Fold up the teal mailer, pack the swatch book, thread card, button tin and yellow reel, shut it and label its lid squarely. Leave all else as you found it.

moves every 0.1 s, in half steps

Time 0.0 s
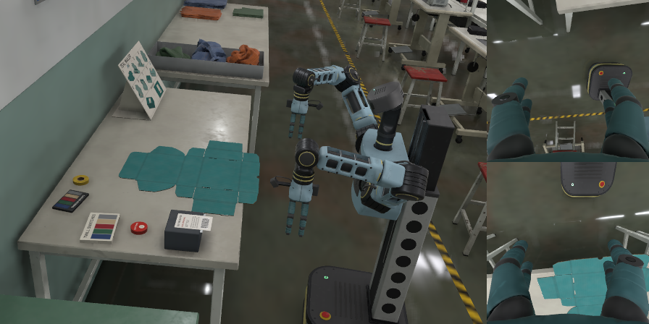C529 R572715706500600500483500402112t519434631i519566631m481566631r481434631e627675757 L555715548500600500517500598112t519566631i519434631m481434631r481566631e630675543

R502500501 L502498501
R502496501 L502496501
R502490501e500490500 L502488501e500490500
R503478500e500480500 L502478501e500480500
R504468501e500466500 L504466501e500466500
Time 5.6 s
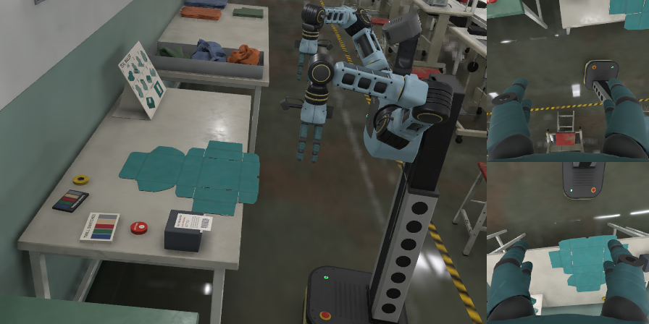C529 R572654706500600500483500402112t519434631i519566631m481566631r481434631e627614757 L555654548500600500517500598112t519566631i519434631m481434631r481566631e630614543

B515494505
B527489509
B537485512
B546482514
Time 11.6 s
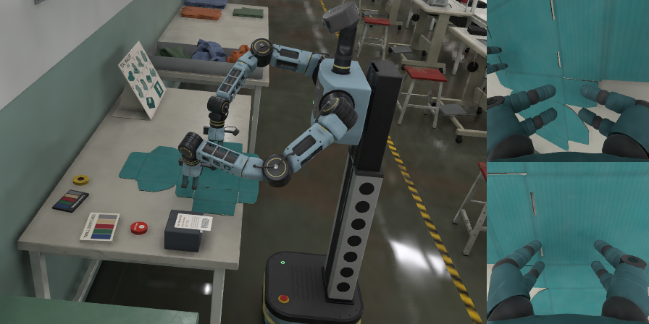C529 R491747698500600500493500400075t519454631i519546631m481546631r481454631e533650748 L472745642505589546487546412029t519522609i519478609m481478609r481522609e542700592

L462542474501484496500
L476528473
L490514481
hold
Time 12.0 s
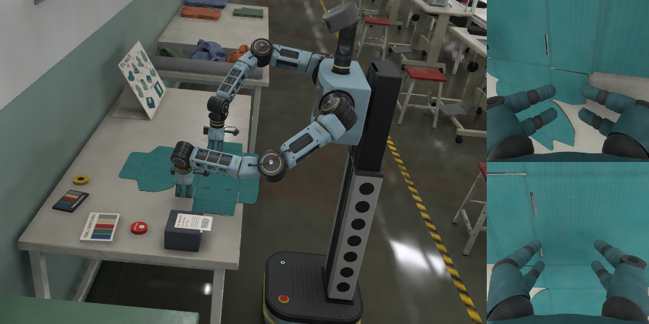C529 R491747698500600500493500400075t519454631i519546631m481546631r481454631e533650748 L466751639504588547495547412029t519522609i519478609m481478609r481522609e539698596

hold
hold
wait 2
R504498501 L504496501
hold
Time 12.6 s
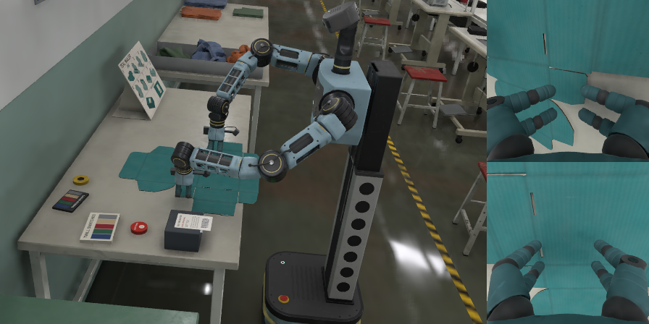C529 R491747698500600500493500400075t519454631i519546631m481546631r481454631e533650748 L467751639503588547494547412029t519522609i519478609m481478609r481522609e540698595

hold
hold
R502498501
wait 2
R500518500 L501508498
R498538499 L500518497
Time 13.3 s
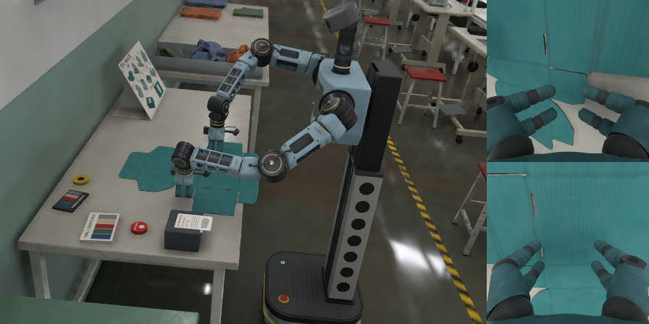C529 R491747698500600500493500400075t519454631i519546631m481546631r481454631e533651748 L467751638503588547494547412029t519522609i519478609m481478609r481522609e540698595

R500550497 L498524496
R498548496 L497520497
R500538497 L500512500
R500526500
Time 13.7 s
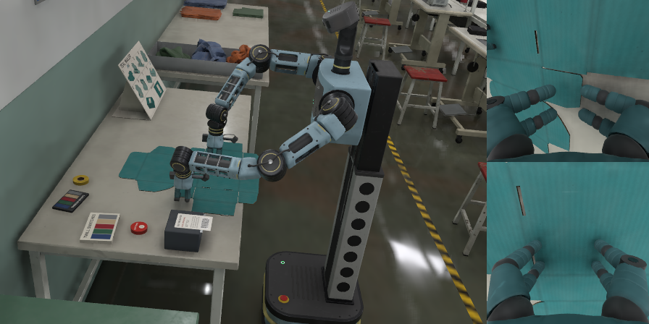C529 R491755697501600500493500400075t519454631i519545631m481545631r481454631e532657745 L466755638503588547494547412029t519522609i519478609m481478609r481522609e539698597

hold
hold
hold
hold
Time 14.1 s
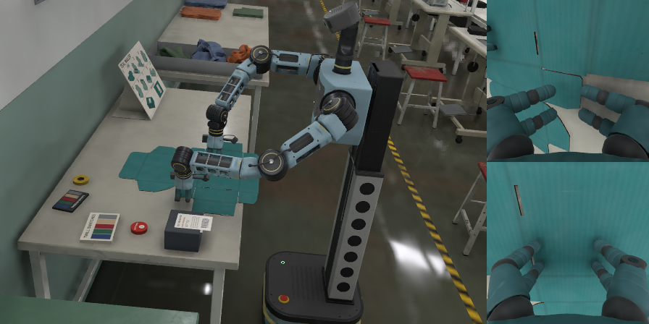C529 R491756697500600500493500400076t519454631i519545631m481545631r481454631e532657745 L466755638503588547494547412029t519522609i519478609m481478609r481522609e539698597

Ri500501501m500501501
Rt500501500
hold
Rr500500501 L499500502
L497500500
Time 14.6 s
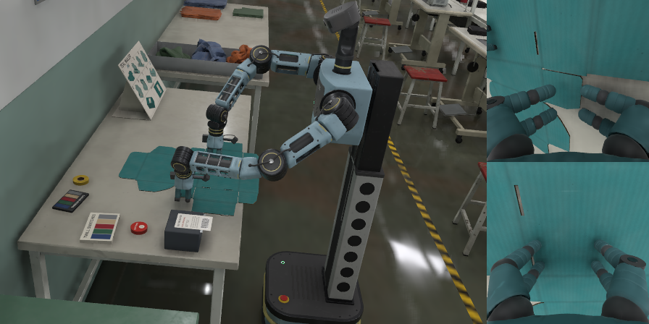C529 R491755697500600500493500400076t519454631i519546631m481545631r481454631e532657745 L466755638503588547494547412029t519522609i519478609m481478609r481522609e539698597

hold
hold
R502514501m500502500
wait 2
R502520501 L499512502
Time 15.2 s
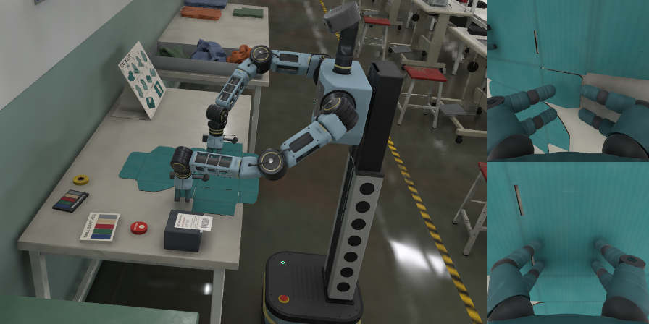C529 R491755697500600500493500400075t519454631i519545631m481545631r481454631e532657745 L466755638503588547494547412029t519522609i519478609m481478609r481522609e539698597

R502524501 L499524504
R502526501 L500524516
L498514527
Rt500502501i500502500m500503500 L498506524
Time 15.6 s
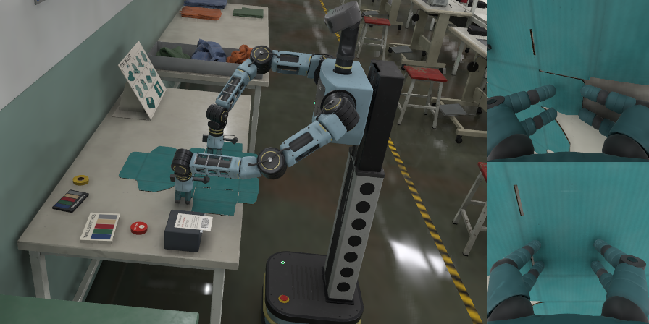C529 R491755697500600500493500400075t519454631i519545631m481545631r481454631e532657745 L466758640503588547495547412029t519523609i519478609m481478609r481523609e538698600

L500500516
L500496513t500499500
Rr500502500 L500492513
L500484513t500498499i500502499m500502499r500497499
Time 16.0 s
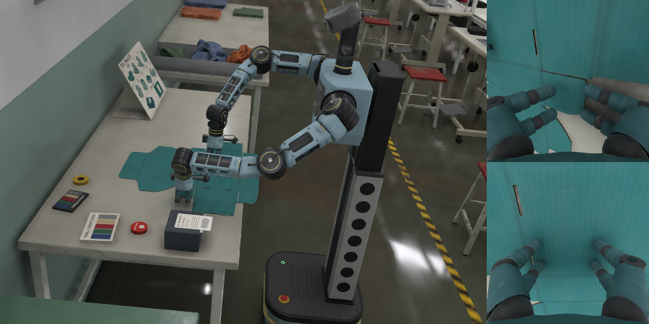C529 R491755697500600500493500400075t519453631i519544631m481544631r481453631e532657745 L466758640503589546494546412032t519525610i519478609m481478609r481525610e538698600

Ri500504500m500505500 L499476514t500496498i500505498m500505498r500494497
Rt499504501i500504501 L499468517
L499462523
Rm500505501r500503501 L500456531
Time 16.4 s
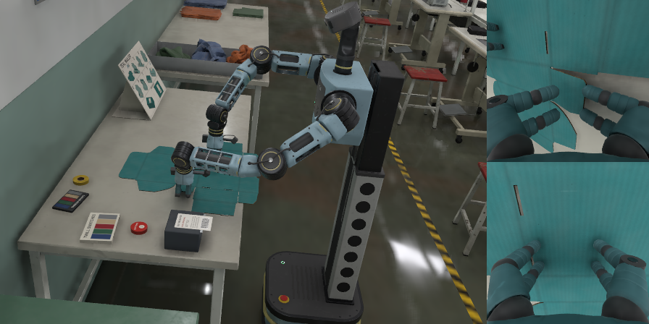C529 R491755697500600500493500400075t519453631i519545631m481545631r481454631e532658745 L466752641503589546494546411026t519524608i519482607m481482607r481524608e538698598

L501454540
Rm500505501 L502456548
Ri500504500 L503462557t500497500i500499500m500499500r500495499
Rm500505500r500502500 L502470564t500499501i500498501m500498501r500498501
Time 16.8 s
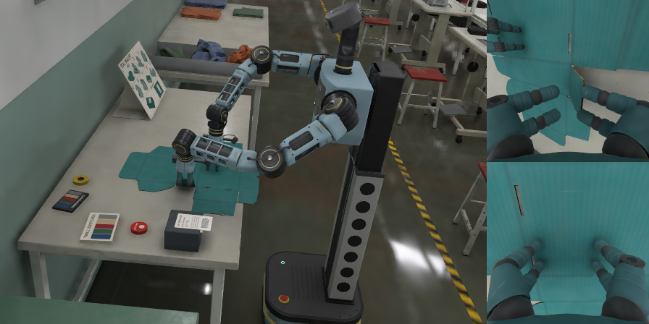C529 R491755697500600500493500400075t519454631i519546631m481546631r481454631e532658745 L467743648503589546494546411023t519521607i519482607m481482607r481519607e537696599

R502526501t500504500i500504500m500505500 L503478572r500500501
L503490575t500502502i500496502m500496502r500504502
L503500575r500504502
Rt500502500 L502516571t500504503i500497501m500497501r500505502
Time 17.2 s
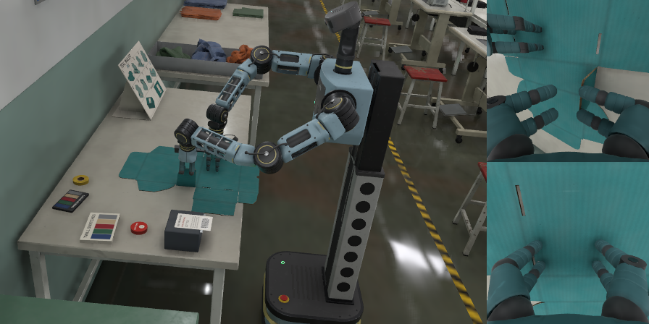C529 R491755698500600500493500400075t519455631i519547631m481547631r481456631e532657745 L467740659503589546494546412025t519520607i519479609m481479609r481520607e535696604

Ri500502500 L503528567
Rr500500501 L502542558t500505503r500505503
Rm500503500r500499501 L502552548t500505504r500506503
Rt500501501 L501552540t500504503r500503502
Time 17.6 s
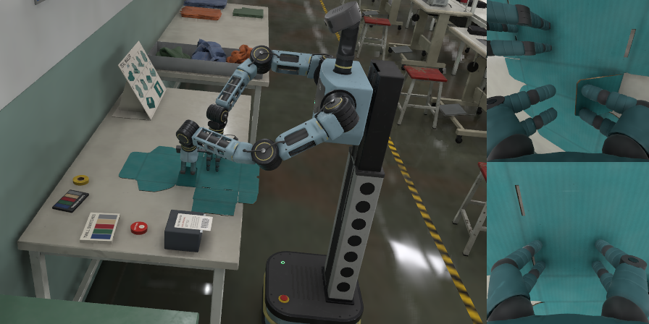C529 R491755698500600500493500400075t519455631i519547631m481547631r481455631e532657745 L468747671503589546494546412031t519524610i519478609m481478609r481524610e534697611

Ri500501501m500503500 L500548531r500499500
Rm500503500 L500542526t500501500r500498499
L499538520t500500499
Rr500499500 L498526512t500499499
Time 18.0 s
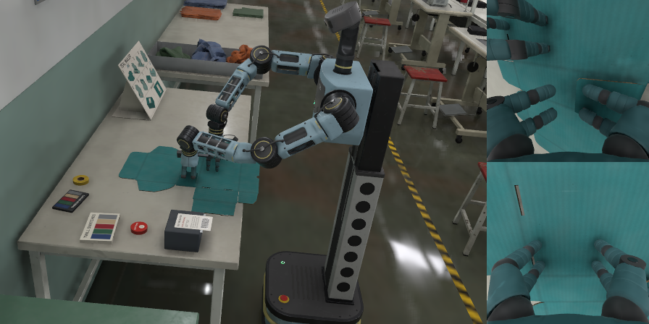C529 R491755698500600500493500400075t519455631i519546631m481546631r481455631e532657745 L468753675503588547494547412032t519525611i519478609m481478609r481523609e534697616

Rt499501500m500503500 Lt500498499
Lt500498499
Lt500498499
hold
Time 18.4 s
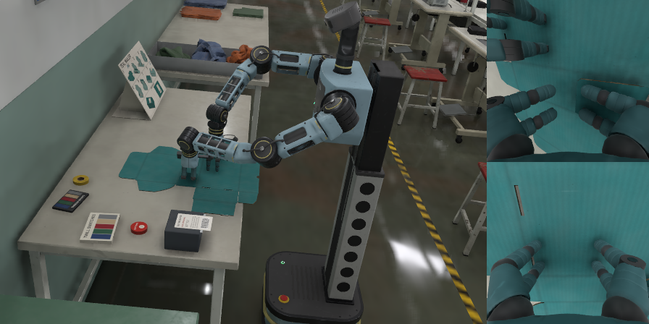C529 R491755698500600500493500400075t518454631i519546631m481546631r481454631e532657745 L468755675503588547494547412029t519523609i519478609m481478609r481523609e534698616

Rt500501501i500502500
hold
Rr500499501
L497504500
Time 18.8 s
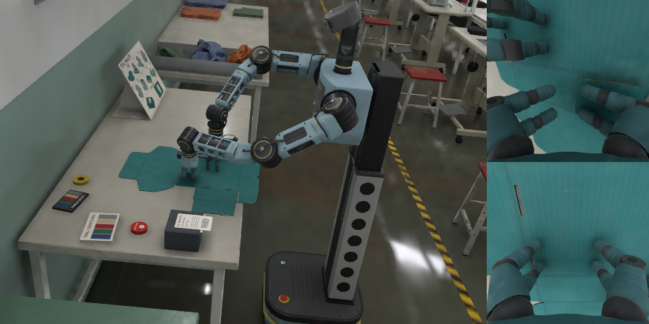C529 R491755697500600500493500400075t518454631i519545631m481546631r481454631e532658745 L468755675503588547494547412029t519522609i519478609m481478609r481523609e535698616

Rm500503500
hold
hold
L525492492497514513500e522528464
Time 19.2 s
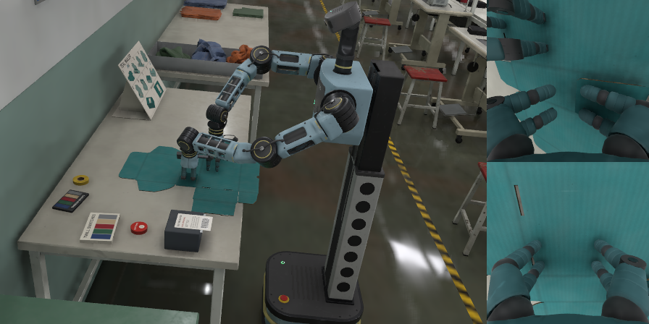C529 R491755697500600500493500400075t518454631i519545631m481546631r481454631e531657745 L468755675503588547494547412029t519522609i519478609m481478609r481523609e534697617

L557482484491528526500e543548429
L591472476484546541500
Rt500502500 L615466473478556549500
Rm500502500 L629464471474564551500
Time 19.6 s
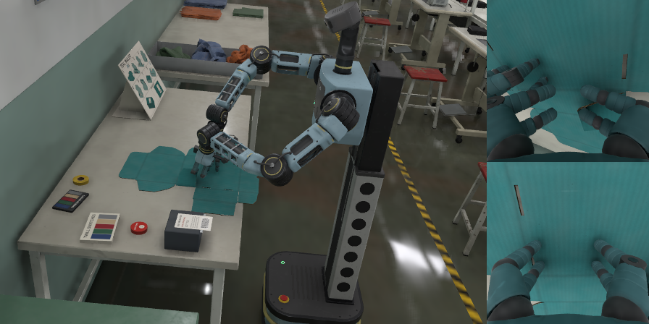C529 R491755697500600500493500400075t518454631i519545631m481546631r481454631e531657745 L484749671491592538460531414029t519522609i519478609m481478609r481523609e543705602

L635462471470568550500
L636462469466568547500
Ri500503501 L634462472463568545500
L628470483462568541500
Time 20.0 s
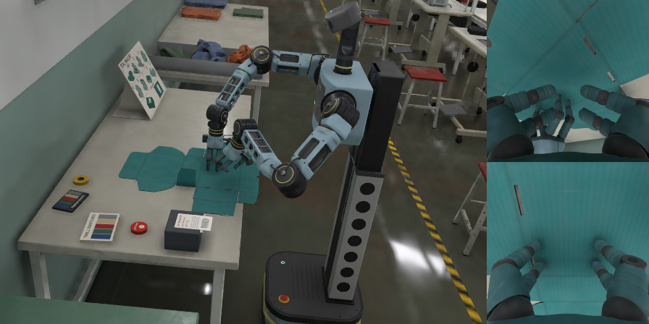C529 R491755697500600500493500400075t518454631i519546631m481546631r481454631e532657745 L507742665475593525424497435029t519522609i519478609m481478609r481523609e552705585

L621482500458568538500
Rm500502501 L608502532454566535500
L596520563452564533500e451504573
L583538594450560529500e418492619
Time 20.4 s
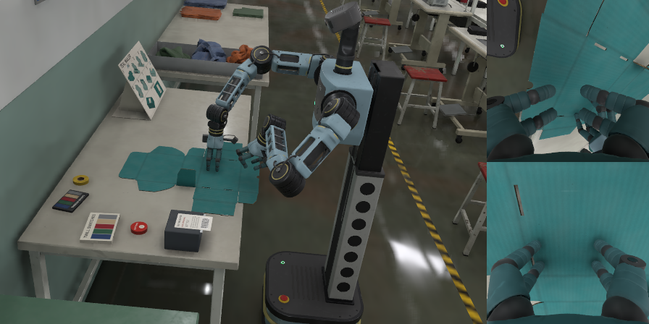C529 R491755697500600500493500400075t518454631i519545631m481546631r481454631e532658745 L526743672462592513410466474029t519522609i519478609m481478609r481523609e550705587

L571554607453556526500e406472650
R506526502r500500501 L551566593462544518500e425466643
R510526500r500500501 L531572569474528513500e450468612
Rm500501500r500499500 L514562540488514506500e472474573
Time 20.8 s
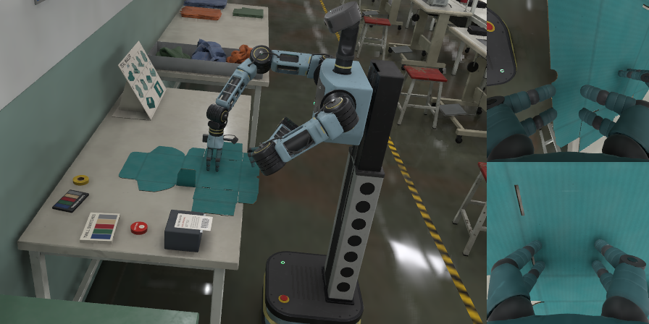C529 R491755698499600500493500400075t518455631i519546631m481547632r481455631e532657745 L534754687453588503412452504029t519522609i519478609m481478609r481523609e537700611

R511526499r500499500 L504548521e480476540
L490526510500502497500e483476517
Rt501501501 L481512505e485476506
L483502502e489482501
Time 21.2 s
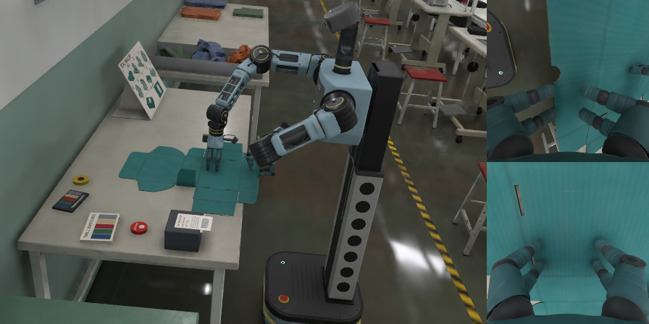C529 R491755698500600500493500400075t518455631i519546631m481547631r481455631e532657745 L532759689453588503412453506029t519522609i519477609m481477609r481523609e533696617

Rm500500499 L490500500
hold
hold
Rm500499500 L493498499502500504500m500502500
L492494501501500508500i500502500e492488506
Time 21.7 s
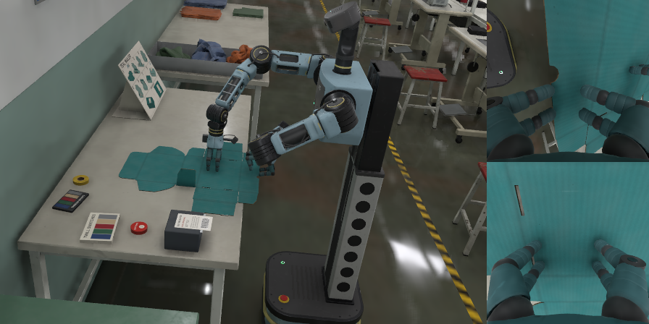C529 R491755698500600500493500400075t518455631i519546631m481547631r481454631e532657745 L532759689453588503412453506030t519522609i519476609m481476609r481523609e533695617

L492490501501500511500e489480514
Rr500499500 L492486501501500514500i500503500m500503500e487478516
L492484501502500517500m500504499e489478520
L489480501500498518500i500505499m500505499e489478520
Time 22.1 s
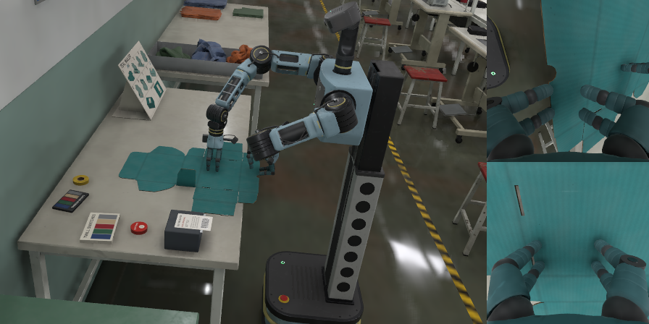C529 R491755698500600500493500400075t518454631i519546631m481546631r481454631e532657745 L532757689447584504416447506032t519522609i519474610m481474610r481523609e531691619

Rt501501501 L487478500501498514500i500506498m500506498e489476517
L486478501i500507498m500507498e488474511
Ri500501500 L483478502i500508497m500508497e487470507
L479476501i500509497m500509497e486466504
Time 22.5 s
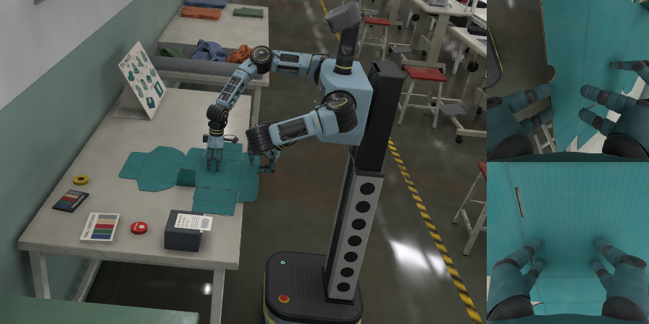C529 R491755697500600500493500400076t518454631i519547631m481546631r481454631e532657745 L532753689442581504419442506033t519522609i519474610m481474611r481523609e529687622

L475472503e485460506
Rt501501500i500501501 L470468502t500502500i500508497m500508497r500502500e486460501
Rm500500501r500501500 L465466502m500507497e488466496
Ri500500501 L466470498i500505498m500505498e492476488
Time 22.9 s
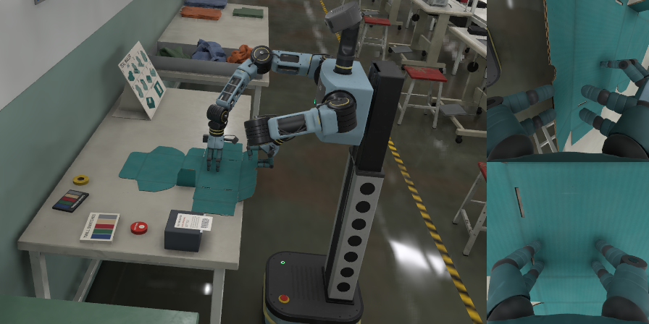C529 R491756697500600500493500400077t518454631i519547631m481546631r481454631e532657745 L529747689442581504419442506030t519524609i519478608m481478608r481524609e526680622

L493494471500500500500t500501500
L522522438500500497500i500501501m500500501
L538548412i500496502m500496502
Rt501501501 L529560405499500494500i500495502m500495502
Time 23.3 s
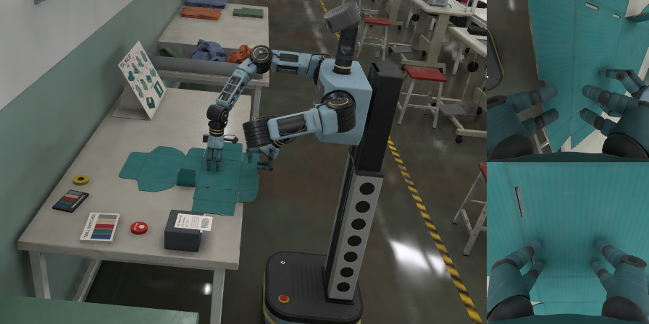C529 R491756697500600500493500400077t518454631i519547631m481546631r481454631e532657745 L530749681443582504418443506029t519525609i519480608m481479608r481525609e526680615

Ri500499501 L504554416499500494500
L485540433498500493500i500497501m500497501
L469520462
Rr500502501 L461506484e497478475
